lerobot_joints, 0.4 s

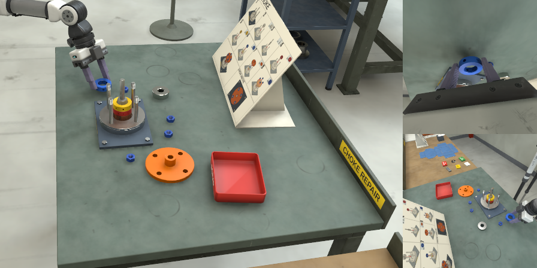R joints -84 78 92 125 94 71 18, 659 60 37, 23 -36 -90, 84 54 0, 52. Torso joints 663. Base. Camera 327 -1217 896, 38 68 -62, 90 -42 10
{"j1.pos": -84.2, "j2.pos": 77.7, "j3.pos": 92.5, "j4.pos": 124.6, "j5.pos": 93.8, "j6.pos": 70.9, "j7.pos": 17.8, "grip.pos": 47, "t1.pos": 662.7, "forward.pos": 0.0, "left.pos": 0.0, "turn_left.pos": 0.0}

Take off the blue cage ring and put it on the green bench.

{"j1.pos": -84.4, "j2.pos": 76.5, "j3.pos": 95.1, "j4.pos": 124.0, "j5.pos": 96.1, "j6.pos": 69.4, "j7.pos": 18.5, "grip.pos": 62, "t1.pos": 662.8, "forward.pos": 0.0, "left.pos": 0.0, "turn_left.pos": 0.0}
